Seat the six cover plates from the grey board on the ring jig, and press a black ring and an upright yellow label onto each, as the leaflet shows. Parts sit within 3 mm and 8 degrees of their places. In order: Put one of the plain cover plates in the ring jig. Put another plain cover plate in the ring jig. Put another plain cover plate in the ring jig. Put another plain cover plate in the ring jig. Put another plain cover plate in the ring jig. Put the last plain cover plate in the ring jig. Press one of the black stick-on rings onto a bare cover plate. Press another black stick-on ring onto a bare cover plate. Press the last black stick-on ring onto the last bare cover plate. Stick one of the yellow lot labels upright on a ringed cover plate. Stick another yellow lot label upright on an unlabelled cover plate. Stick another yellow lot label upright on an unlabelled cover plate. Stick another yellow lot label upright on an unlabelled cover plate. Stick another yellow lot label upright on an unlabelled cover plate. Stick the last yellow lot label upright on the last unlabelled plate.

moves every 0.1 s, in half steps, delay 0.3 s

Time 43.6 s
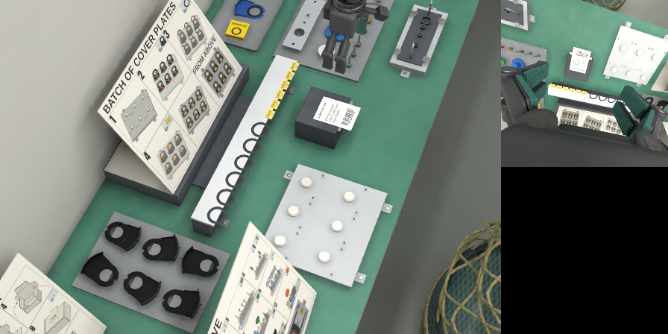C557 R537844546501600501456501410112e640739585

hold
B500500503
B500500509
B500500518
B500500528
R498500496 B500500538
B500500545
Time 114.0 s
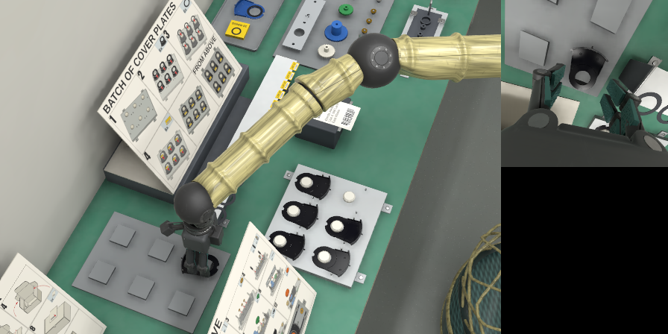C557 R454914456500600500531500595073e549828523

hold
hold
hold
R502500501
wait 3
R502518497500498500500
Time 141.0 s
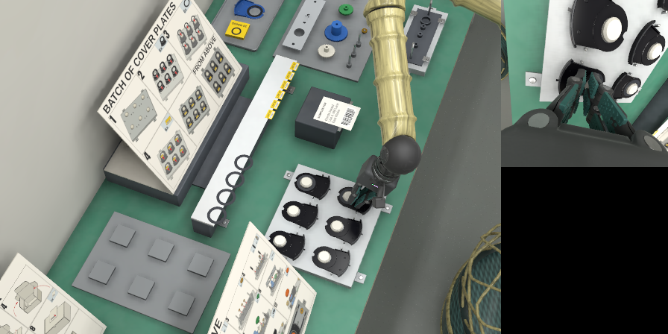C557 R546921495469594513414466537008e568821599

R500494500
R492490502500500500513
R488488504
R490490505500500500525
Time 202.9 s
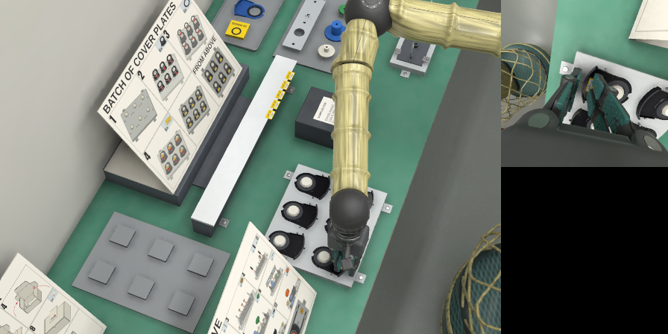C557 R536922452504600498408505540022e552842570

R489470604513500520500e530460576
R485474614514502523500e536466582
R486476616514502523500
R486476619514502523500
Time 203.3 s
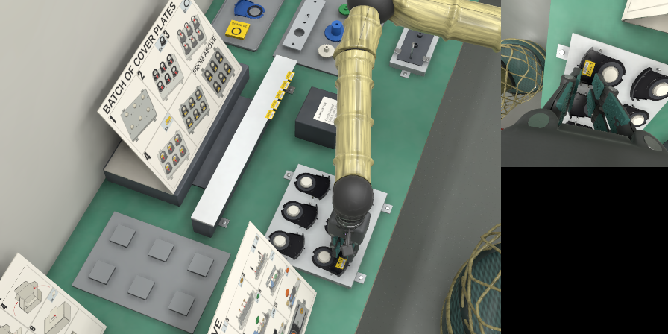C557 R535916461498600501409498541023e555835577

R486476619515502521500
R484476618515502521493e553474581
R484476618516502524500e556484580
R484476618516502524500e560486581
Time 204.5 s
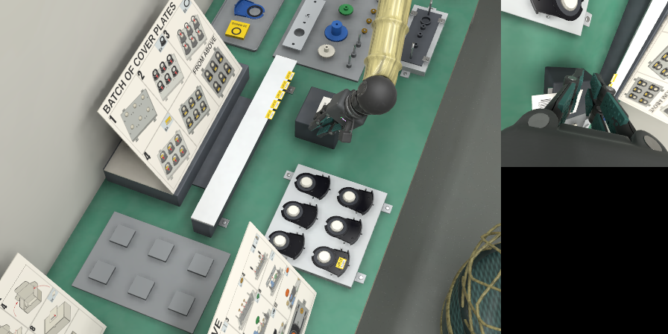C557 R525900539450581530426442534016e593822631

R486512607512502522500
R489524595512502519500e564542541
R492526568510502514500
R494520543506502509500
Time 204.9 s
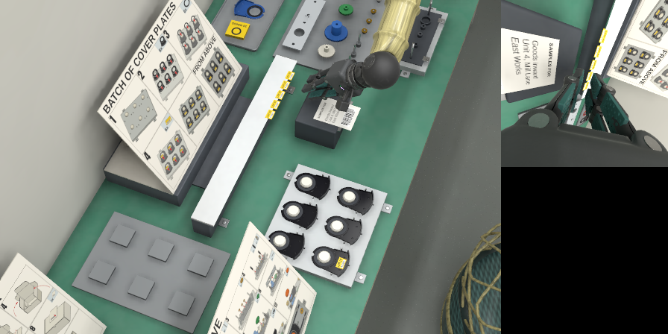C557 R522897564438568538437427528016e611826645

R496512521504500505500
R500506507
hold
R498500499
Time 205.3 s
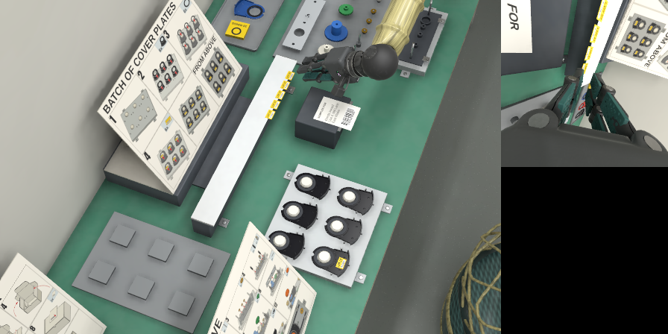C557 R521902580432559543446419524016e622833652

hold
hold
hold
hold
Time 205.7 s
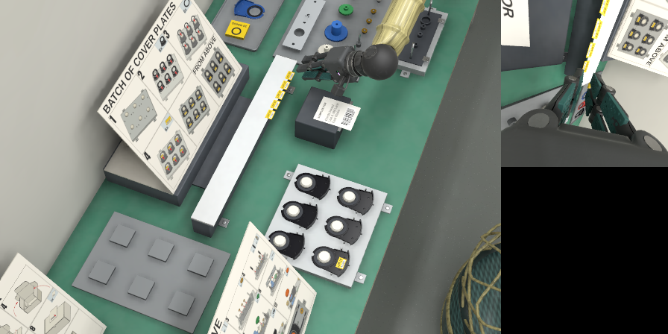C557 R520903581431558544446419523016e623833652

hold
hold
R502498497
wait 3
R491514504
R480526509
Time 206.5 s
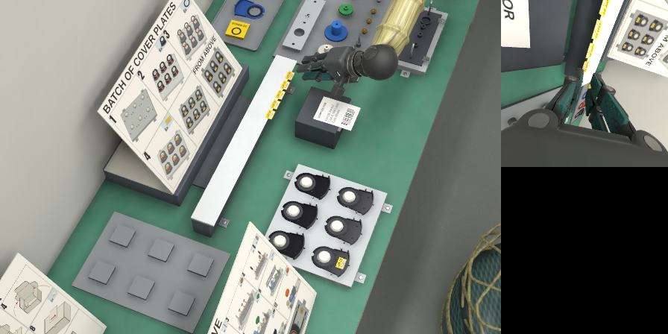C557 R521903581431558544446419523016e623833652

R477526509
R481518507
R484514506
R484512506
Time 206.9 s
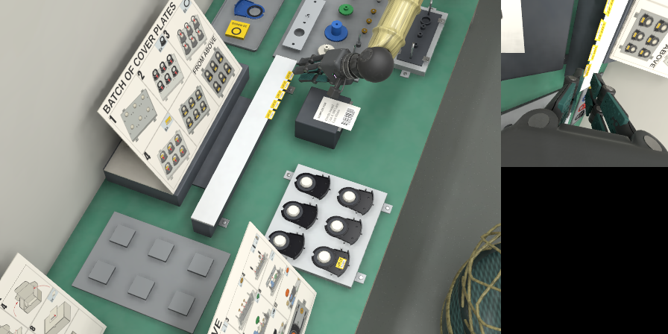C557 R518907582431558544446419523016e621834651

R491506504
R497500501499500502500
R501492498504500509500
R501490498506500516500
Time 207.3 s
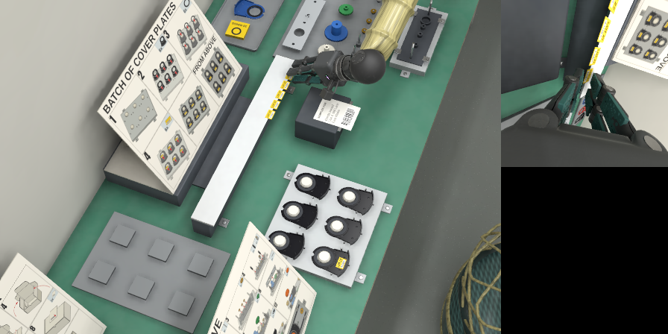C557 R514910584431558544446419523016e619834650

R501494498504500512500
R500496500
R500498500502500501500
R501500498502500501485
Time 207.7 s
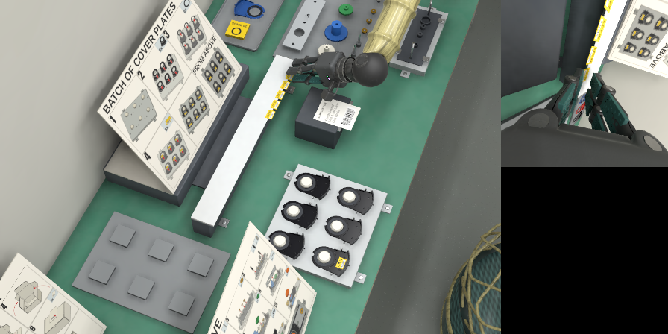C557 R514909584427552545452415521016e619835650

R501500498500500500500
hold
hold
hold
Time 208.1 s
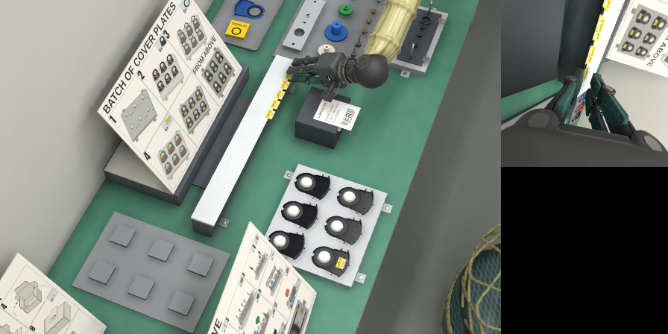C557 R514909584426550545454414520011e619835650

hold
R500488493499500497500
R500476481499500494500
R500476448494500484500
R501486413488500474500e440472464
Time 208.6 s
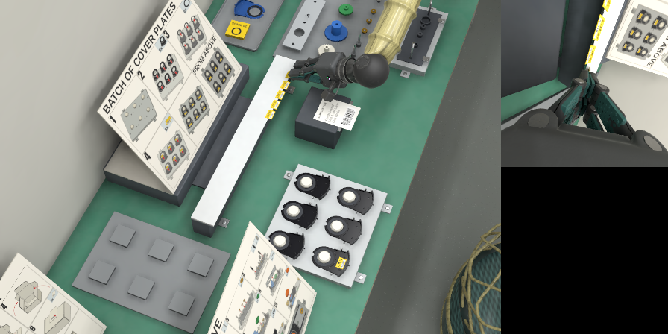C557 R514908584427551545453414521000e619835651

R500488388486500465500e418468446
R499490379484500462500
R502488373482500460500
R502490373481500462500
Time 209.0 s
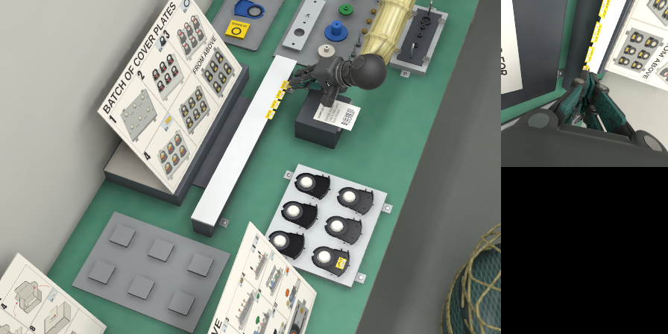C557 R514904570435563542442423526000e612831646

R501498375483500463500e421482424
R501508375484498462500e422494422
R500520377482498460500e424504419
R501526380481500462500e430512420
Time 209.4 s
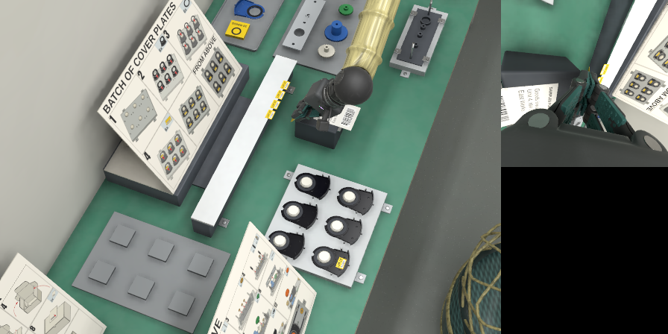C557 R514902544456584533423446534000e593822631

R503534379483500463500e433526419
R501536380482500465500e434534413
R499536386484500466500e440538415
R501532397484500469500e452540427
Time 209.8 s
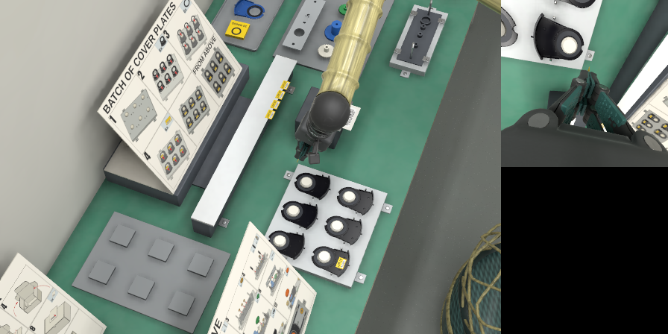C557 R514907517482596522411475539000e577823613

R502524423489500476500
R499516452492500486500
R500508474495500492500
R500504488
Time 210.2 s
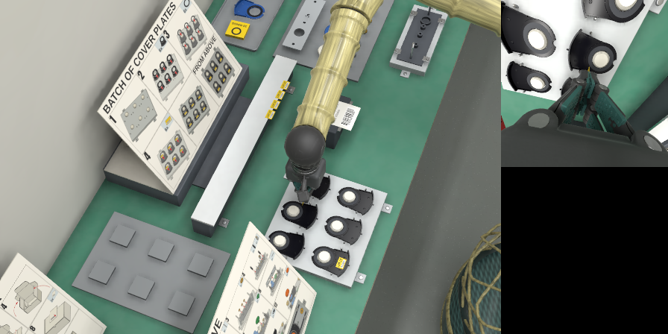C557 R515914494507599511408502540000e563830595

R499502497498500499500
hold
hold
hold
